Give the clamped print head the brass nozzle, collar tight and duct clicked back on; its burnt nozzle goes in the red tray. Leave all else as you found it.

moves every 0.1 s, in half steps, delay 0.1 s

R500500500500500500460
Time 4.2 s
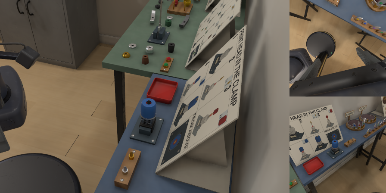C542 R436601335500600500541501409110e387523401

R515504513500506500460
R537508528498514499463
R558514545498520499500
R572520557500522500500
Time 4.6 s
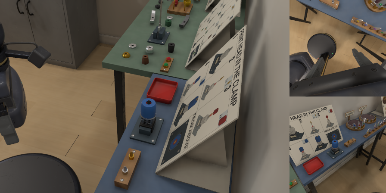C542 R443603340500600499533500406078e389523402

R581522564501522498500
R583522563501522498500
R581520564501522498500
R581520562501520498500
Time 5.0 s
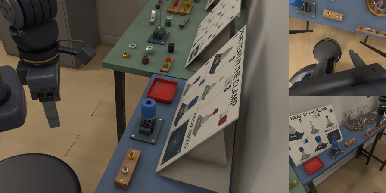C542 R461608354500600499517500401068e396524402

R583522565501520498500
R581522562500522500500
R580520562502522501500
R581520562502520499500
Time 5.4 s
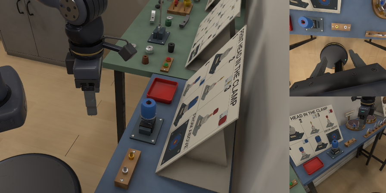C542 R479613368499600499500499400068e407528402

R581522562501520498500
R581522564501522498500
R581520564501522498500
R580520562501520498500
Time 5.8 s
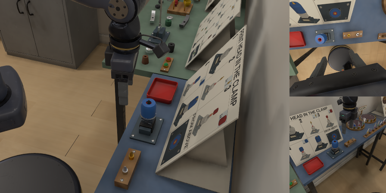C542 R497617382499600499484499401068e420533404

R573518556501520498500
R561516548501520498500
R539510531501516498500
R515504513
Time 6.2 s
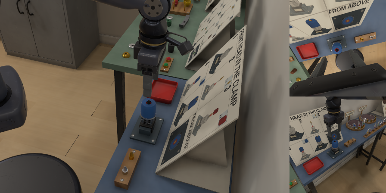C542 R511621392500600499470499404068e430540407

hold
hold
hold
hold
hold
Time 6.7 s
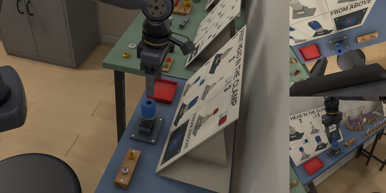C542 R511621392500600500470500405068e430540407

R498498499
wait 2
R490526499
R484556497
R487574496
R492578498500502500500
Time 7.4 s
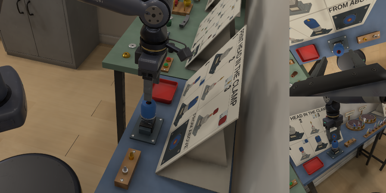C542 R509629391500600500470500405068e431541406

R494574500
R496556499
R498530499
hold
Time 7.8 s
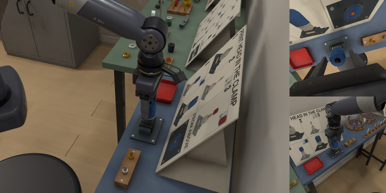C542 R508643391500600500469500405068e435544405

hold
R498498499500500500460
R498498499500500500460
R498498499500500500460
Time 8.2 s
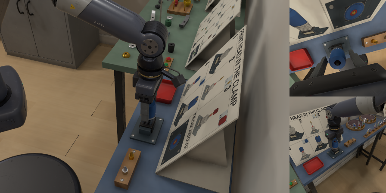C542 R508644391500600500469500405059e435544405

R498498499500500500460
R498498499500500500460
R498498499500500500490
R498498499500500500490
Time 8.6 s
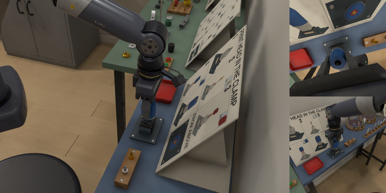C542 R508644391500600500469500405044e435544405

R498498499500500500490
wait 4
R498492499
R498486499
R496480499500506500500
R496482499500512500500
R498470499500524500500
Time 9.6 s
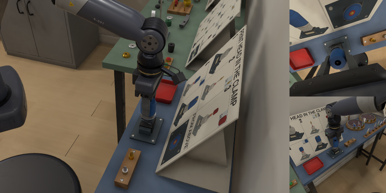C542 R508641391500600500465500406044e434543406

R499456502500532500500
R499442502500538500500
R499440504500538500500
R501454511500538500500
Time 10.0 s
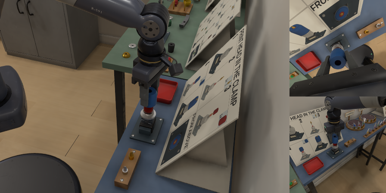C542 R508630392500600500441500419044e431540406

R506476523500538500500
R513504539500536500500
R517524555501538498500
R518542564501538498500
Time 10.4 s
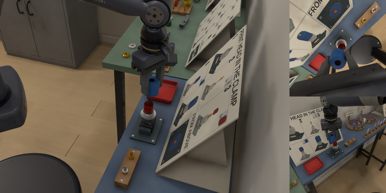C542 R511630400500600499421499439044e432541410

R520554567502538499500
R517568555502536501500
R513574541500536500500
R507582525501538498500
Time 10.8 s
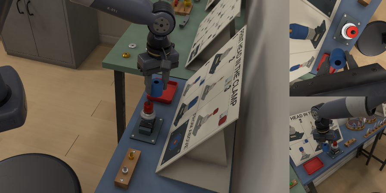C542 R515644412499600500407499463044e439547415

R505582512501538498500
R501566504501536498500
R498546501500532500500
R496530499500520500500
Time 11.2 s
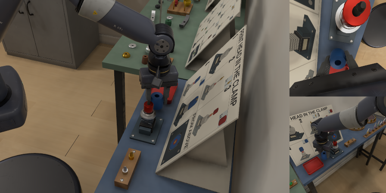C542 R515659413500600500401500490044e445553415

R498518499
R498508499
hold
hold
R498502499500500500518
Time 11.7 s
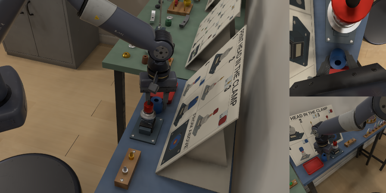C542 R515661413500600500400500493044e446554415

hold
hold
hold
hold
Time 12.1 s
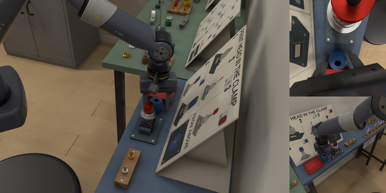C542 R515662413499600500400499493062e446554415

hold
R500472500
R498444499
R497420495
R495410488
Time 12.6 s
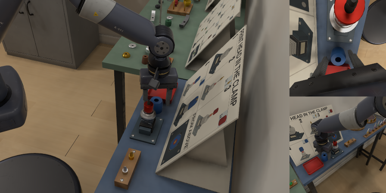C542 R515654413500600500400500493062e442550415

R488410471
R480420454
R476436434
R473456425500500500480
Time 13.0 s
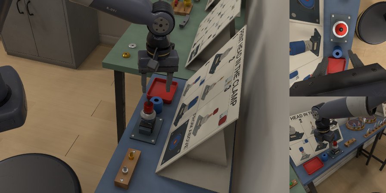C542 R513635406500600500400500493062e434542411

R474468427
R478478441
R487490467
hold
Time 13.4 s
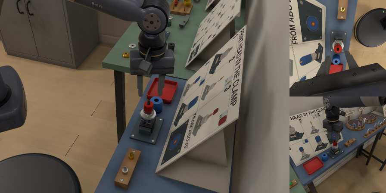C542 R508629392500600500400500493042e430540406

hold
hold
R498498499
R498512499
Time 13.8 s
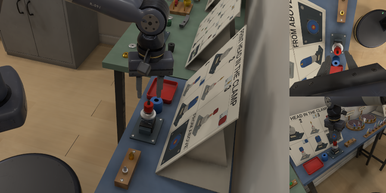C542 R508630391500600500400500493042e430540406

R498536499
R500552500
R500552500
R498540499
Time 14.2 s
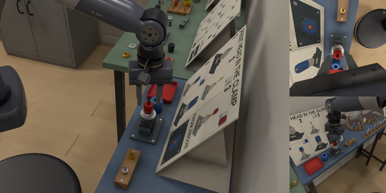C542 R508639391499600500400499493042e434542406

R498518499
hold
hold
R498498501500500500460
R498498501500500500460
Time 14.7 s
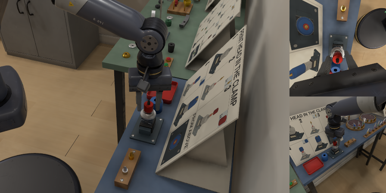C542 R508642391500600500400500493042e434543406

R498498499500500500460
hold
hold
hold
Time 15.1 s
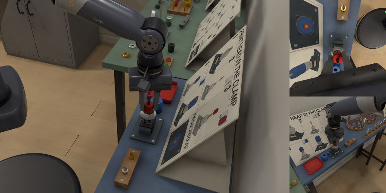C542 R508642392500600500400500493027e434543406

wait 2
R498498499500458500500
R498498499500414500500
R498498499500400500500
R496498499500398500500
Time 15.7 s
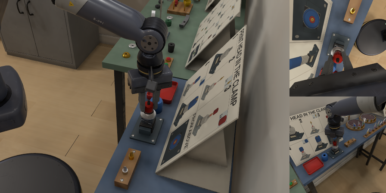C542 R508642392500600500411500454027e434543406

R498498499500398500500
R498498499500398500500
R498496499498396499500
R498496499498398499500
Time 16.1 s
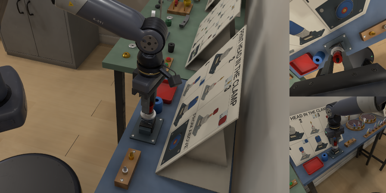C542 R508642392500600500469500405027e434543406

R498496499498398499500
R498496499498398499500
R498496499498398499500
R498496499498398499500
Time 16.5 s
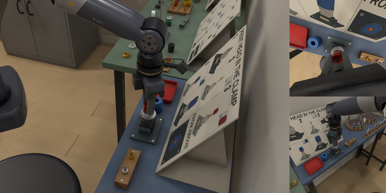C542 R508642392500600501544501410027e434543405

R498496499498398499500
R498496499498398499500
R498496499498396499500
R498494499498398499500
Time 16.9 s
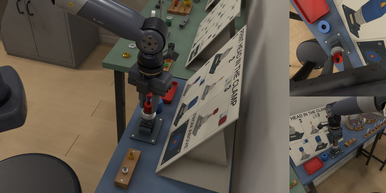C542 R508642392500600501594501466027e434543405

R498494499498396499500
R498494499498398499500
R498494499498398499500
R498494499498396499500
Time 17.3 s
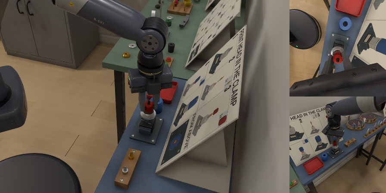C542 R508641391499600500591501541027e434543406

R498494499498398499500
R498494499500406500500
R498494499500440500500
R498494499500478500500
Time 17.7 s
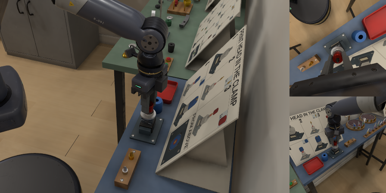C542 R508641391500600500542500591027e434543406

hold
hold
R498494499500500500510
R498494499500500500508
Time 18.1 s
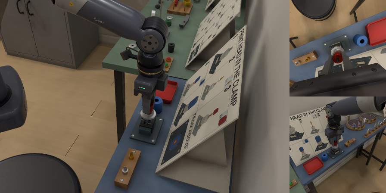C542 R508641391500600500538500592027e434543406

R496496499500500500500
hold
R498500501500508500500
R498500501500546500500
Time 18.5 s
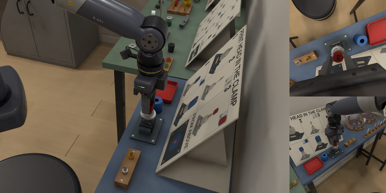C542 R508641391500600500540500592035e434543406

R498500499500588500500
R498500499500608500500
R498500499501612498500
R498500501501612498500
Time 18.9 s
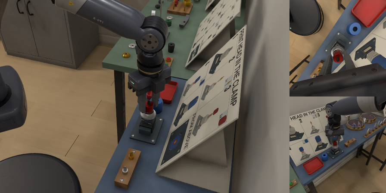C542 R508641391500600500591500541035e434543406

R498498499500612500500
R500498500500610500500
R500500500500610500500
R498500501501610498500
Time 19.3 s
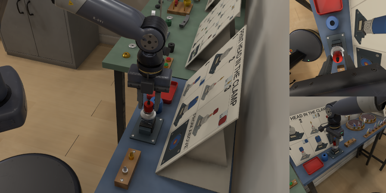C542 R508641391500600499592500460035e434543406

R498500499501612498500
R498498499502612501500
R498498499502610501500
R498500499501610498500
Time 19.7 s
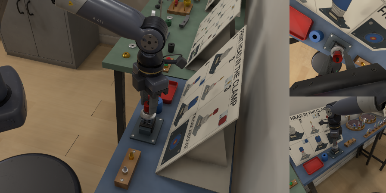C542 R508641391500600500532500405035e434543406

R498500501501612498500
R498498501500612500500
R500498500500610500500
R500500500500612500500
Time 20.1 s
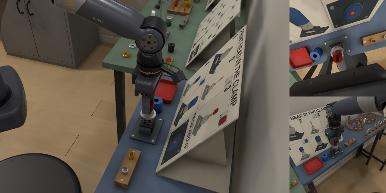C542 R508641391500600499450499413035e434543406

R498500499502612499500
R498498499501612498500
R498498499500610500500
R498500501500610500500
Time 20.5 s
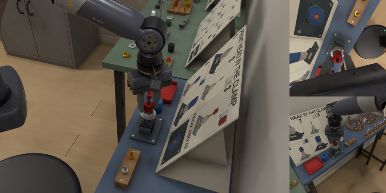C542 R508641391500600500402500478035e434543406

R498500499501612498500
R498498499501612498500
R498498499501612498500
R500500500500610500500
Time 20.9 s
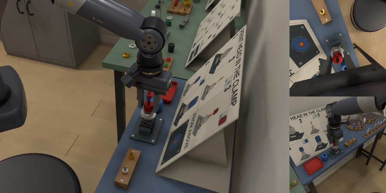C542 R508641391500600500419500559035e434543406

R500500500500610500500
R498500499501612498500
R498500501501604498500
R498498501500566500500
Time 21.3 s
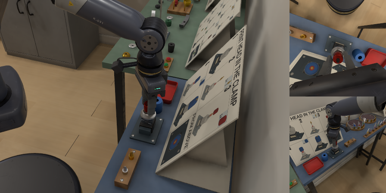C542 R508642391500600500486500599035e434543406

hold
hold
R498500499500500500465
hold
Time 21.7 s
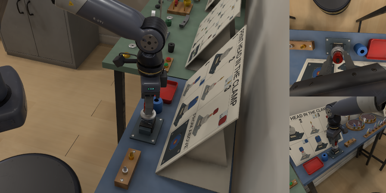C542 R508642391500600499497501600029e434543406

hold
hold
R500498500500492500500
R500498500500452500500
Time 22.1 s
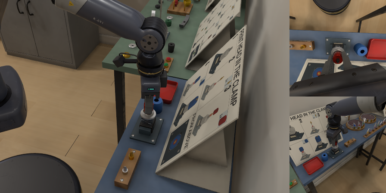C542 R508642391500600499495501600027e434543406

R500498500500412500500
R498498499500392500500
R498498499500390500500
R498498499500390500500
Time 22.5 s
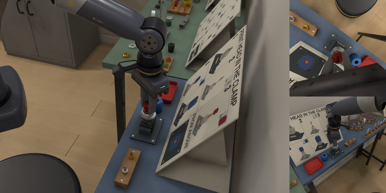C542 R508642391500600500430500571027e434543406

R498498499500386500500
R498498501499388502500
R498496501499390502500
R498496501499390502500
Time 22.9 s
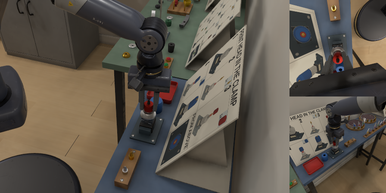C542 R508641391500600500400500495027e434543406

R498496501500388500500
R498496501498390499500
R496496501498388501500
R496496501498388501500
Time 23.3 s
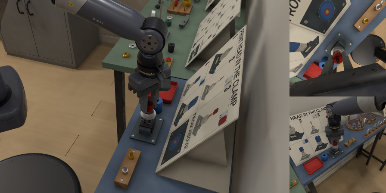C542 R508641391500600500437500422027e434543406

R496496501499390502500
R496496499498388501500
R496496499498386501500
R496496499498388501500
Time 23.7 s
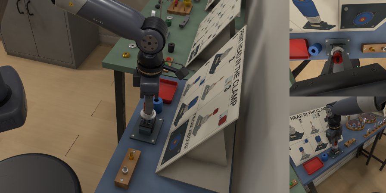C542 R508641392500600500515500401027e434543406

R496496499498388499500
R496496499498390499500
R496496499498390499500
R496496499498388499500
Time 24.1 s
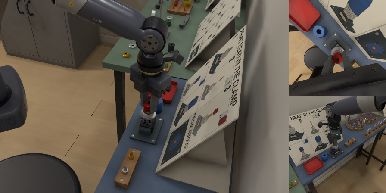C542 R508641392500600501583501445027e434543406

R497494497498386499500
R497494497498390499500
R497494497498390499500
R497494497498390499500
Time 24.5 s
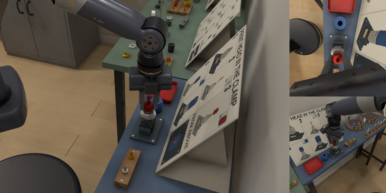C542 R508641392499600501597500525027e434543406

R499494498498388499500
R499494498498388499500
R499494498499396498500
R499494498499436498500
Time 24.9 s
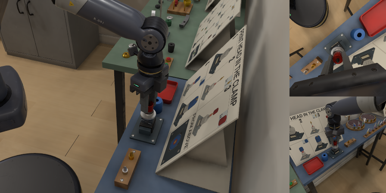C542 R508641392499600500547500588027e434543406

hold
R499494498500496500500
hold
hold
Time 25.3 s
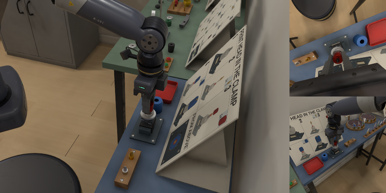C542 R508641392499600500538500592027e434543406

R499494498498500499510
R499494498498500499508
hold
hold
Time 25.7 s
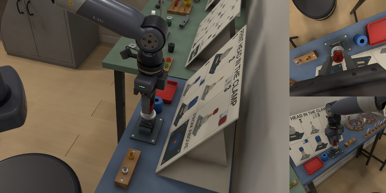C542 R508640391500600500538501593035e434543406

R498500501500508500500
R498500501501548498500
R498500501501588498500
R498500499500608500500
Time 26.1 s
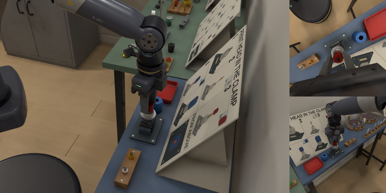C542 R508641391500600500567500574035e434543406

R500498500502610501500
R500498500501612498500
R498500499500610500500
R498500501500610500500
